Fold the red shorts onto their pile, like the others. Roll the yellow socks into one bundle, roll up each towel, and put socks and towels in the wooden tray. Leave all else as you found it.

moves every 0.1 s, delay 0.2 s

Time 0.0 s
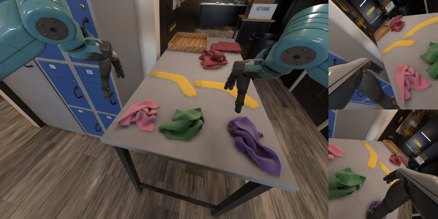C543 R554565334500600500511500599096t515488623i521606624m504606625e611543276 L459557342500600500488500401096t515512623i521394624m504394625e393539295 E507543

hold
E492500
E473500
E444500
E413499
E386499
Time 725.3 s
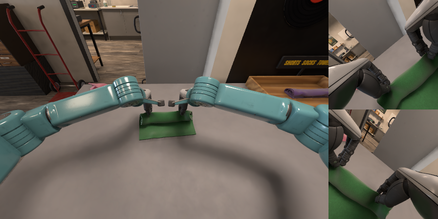C543 R518595355491599512499488599003t515531625i522548625m503549626e591557296 L483595355509599512501512401000t515466624i522453625m505454625e411561296 E500543

R503468501506500501500 L503468501507500500500
R503468501506500501500 L503468502507501500500
R503469500507501500500 L504468502506501500500
R504468501507501500500 L504467502506500500500
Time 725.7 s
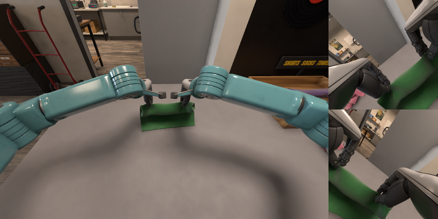C543 R520582356490597521499479598003t515531625i522549625m503549627e593552296 L484582356509597522500522402000t515466624i522453625m505454625e412556297 E500543

R504468501506500500500e504484500 L504468501507500500500
R503469501506500500500 L504469501507501499500
R502475500505500500500 L503475501505501499500e501486502
R501482500504500500500 L502482501504500500500
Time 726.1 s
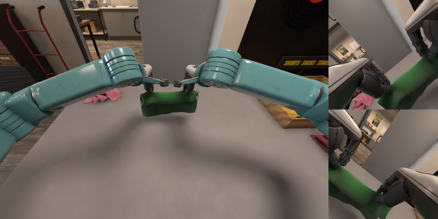C543 R521570357490595530500470595003t515532625i522549625m503549627e594548296 L486569357510595530500530405000t515466624i522453625m505454625e413552299 E500543

R501490501 L501490501
hold
hold
hold
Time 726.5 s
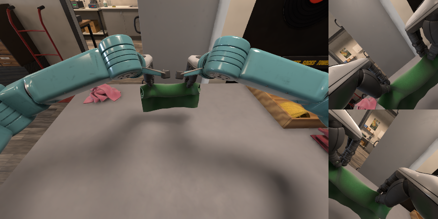C543 R522563357490594534500466594002t515532625i522549625m503549627e595544295 L487562357510593534500535406000t515466624i522453625m505454625e413547299 E500543

hold
hold
hold
hold
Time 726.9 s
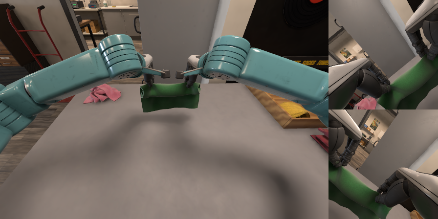C543 R522563357490594534500466594002t515532625i522549625m503549627e595544295 L487563357510593534500535406000t515466624i522453625m505454625e413547299 E500543

hold
hold
hold
hold
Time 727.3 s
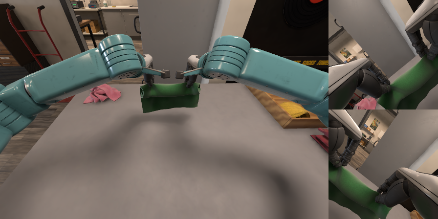C543 R522563357490594534500466594002t515532625i522549625m503549627e595544296 L487563357510593534500534406000t515466624i522453625m505454625e413547299 E500543

hold
hold
hold
hold
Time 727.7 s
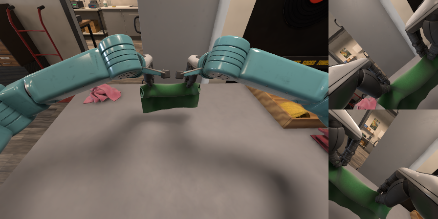C543 R522563357490594534500466594002t515532625i522549625m503549627e595544296 L487563357510593534500534406000t515466624i522453625m505454625e413547299 E500543

hold
hold
hold
hold
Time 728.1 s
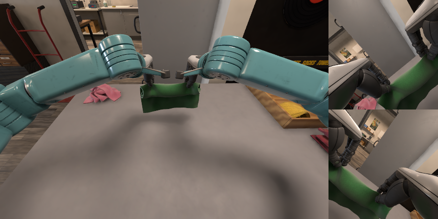C543 R522563357490594534500466594002t515532625i522549625m503549627e595544295 L487563357510593534500534406000t515466624i522453625m505454625e413547299 E500543

hold
R500499500 L500499500
R503492501501500500500 L502491501501500500500
R505484503502500500500 L505483503502500500500
R506480503503500500500 L506479503502500500500
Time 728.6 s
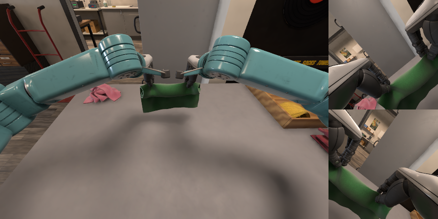C543 R522562357490593534500466594002t515532625i522549625m503549627e595544295 L487561357510593535500535406000t515466624i522453625m505454625e414547299 E500543

R505481503503500500500 L505480503502500500500
R503488502 L503487502
L501496501501500500500
hold
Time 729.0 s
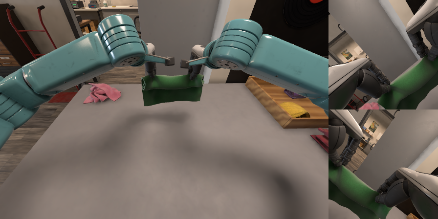C543 R524555359490592537500463593002t515532625i522549625m503549627e596541295 L489553359510592537500537407000t515466624i522453625m505454625e417543301 E500543

hold
hold
hold
R500500500
B500496500
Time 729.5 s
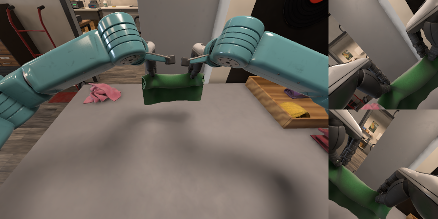C543 R524554359490592537500463593002t515532625i522549625m503549627e596541295 L489553359510592538500538407000t515466624i522453625m505454625e417543301 E500543

B500490500
B500484500
B500479500
B500473500
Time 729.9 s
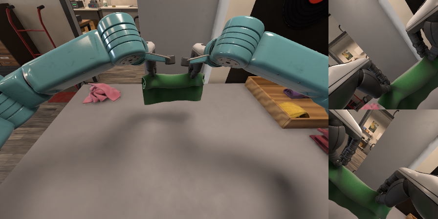C543 R524554359490592537500463593002t515532625i522549625m503549627e596541295 L489553359510592538500538407000t515466624i522453625m505454625e417543301 E500543

B500467500
B501462500
B501458501
B500454501
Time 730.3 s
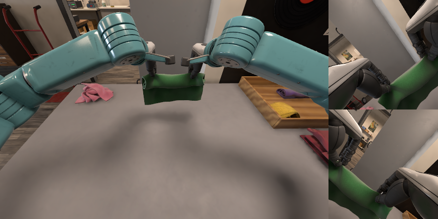C543 R524554359490592537500463593002t515532625i522549625m503549627e598541295 L489553359510592538500538407000t515466624i522453625m505454625e419543301 E500543

B500449500
B500445500
B501441500
B501438501
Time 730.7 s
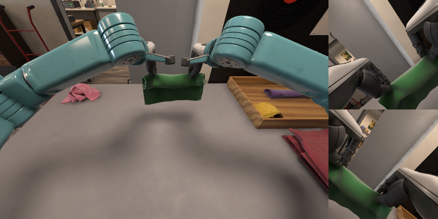C543 R524554359490592537500463593002t515532625i522549625m503549627e596541295 L489553359510592538500538407000t515466624i522453625m505454625e417543301 E500543

B501436501
B500434500
B500432500
B501430501
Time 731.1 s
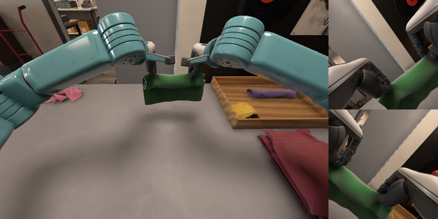C543 R524555359490592537500463593002t515532625i522549625m503549627e596541295 L489553359510592538500538407000t515466624i522453625m505454625e417543301 E500543

B501429501
B500429500
B500429500
B501430501
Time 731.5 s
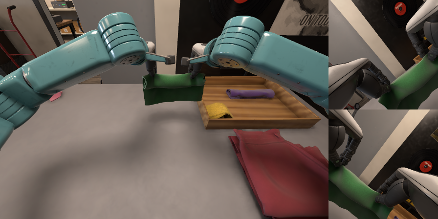C543 R524555359490592537500463593002t515532625i522549625m503549627e600541295 L489553359510592538500538407000t515466624i522453625m505454625e421543301 E500543

B501431501
B501432500
B500434500
B500437500
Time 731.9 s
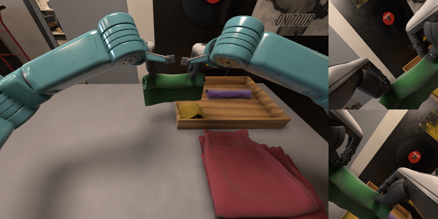C543 R524555359490592537500463593002t515532625i522549625m503549627e600541295 L489553359510592538500538407000t515466624i522453625m505454625e421543301 E500543

B500440501
B501443501
B501447500
B500451500
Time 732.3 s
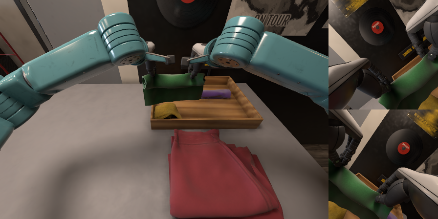C543 R524555359490592537500463593002t515532625i522549625m503549627e596541295 L489553359510592538500538407000t515466624i522453625m505454625e417543301 E500543

B500456500
B500460500
B501465500
B501471501
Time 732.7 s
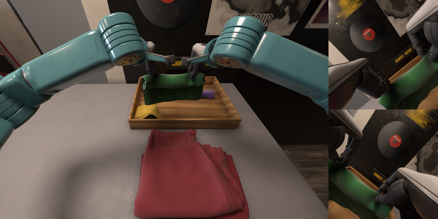C543 R524555359490592537500463593002t515532625i522549625m503549627e596541295 L489553359510592538500538407000t515466624i522453625m505454625e416543301 E500543

B500476501
B500481500
B500487500
B500494500
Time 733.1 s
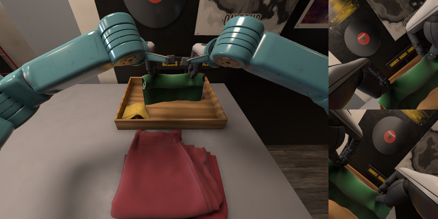C543 R524555359490592537500463593002t515532625i522549625m503549627e596541295 L489553359510592538500538407000t515466624i522453625m505454625e417543301 E500543

hold
hold
hold
hold
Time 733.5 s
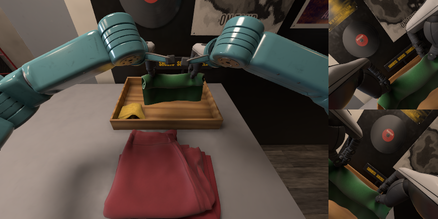C543 R524555359490592537500463593002t515532625i522549625m503549627e596541295 L489553359510592538500538407000t515466624i522453625m505454625e417543301 E500543

hold
hold
hold
hold
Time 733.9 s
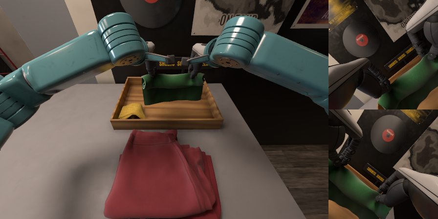C543 R524555359490592537500463593002t515532625i522549625m503549627e596541295 L489553359510592538500538407000t515466624i522453625m505454625e417543301 E500543

hold
hold
hold
hold
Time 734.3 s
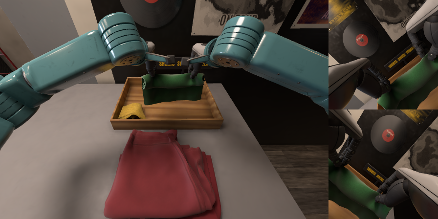C543 R524555359490592537500463593002t515532625i522549625m503549627e596541295 L489553359510592538500538407000t515466624i522453625m505454625e417543301 E500543

hold
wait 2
R504502502 L504502502
R508504504 L508505504
R513507507501500500500 L513508507501500500500
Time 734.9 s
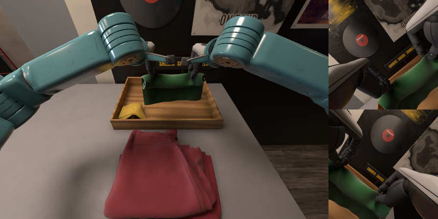C543 R525555359490592537500462593002t515532625i522549625m503549627e596541295 L490554359510592538500538407000t515466624i522453625m505454625e417543301 E500543

R515509509 L515510509
R516512509501500500500 L516512510
R515512510 L515513511501500500500
R513513510502500500500 L514514511
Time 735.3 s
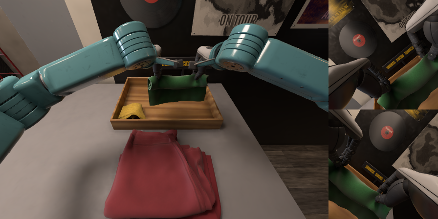C543 R531559362490592538500462592002t515532625i522549625m503549627e600544292 L496558363510592538500538408000t515466624i522453625m505454625e423545302 E500543

R512514511 L512515511501500500500
R510516512 L509516512501499500500
R507516512501500500500 L506517513502500500500
R504517512 L503518513
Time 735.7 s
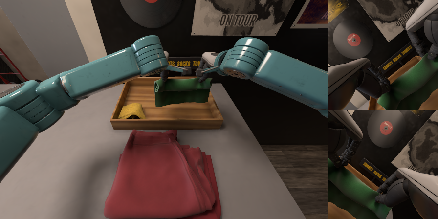C543 R535564367490591540500460592002t515532625i522549625m503549627e603547290 L500563367509592539500539408000t515465624i522453625m505454625e427547303 E500543

R501518512502500500500 L501519512e503506500
R500520512 L501519511501500499500
R500520511e496506502 L500518511
R500519512501500500500 L500519512501500500500
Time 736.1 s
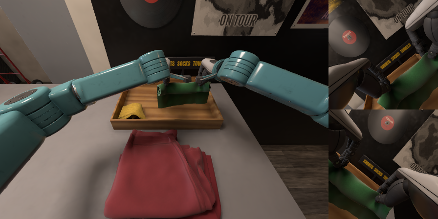C543 R537572372490591541500459591002t515532625i522549625m503549627e603551290 L502571373509591541500541409000t515465624i522453625m505454625e430551303 E500543

R500517513 L500519513
R501518513501500500500 L501518513501500500500
R501517514 L501517514502500500500
R500517515502500500500 L500516515
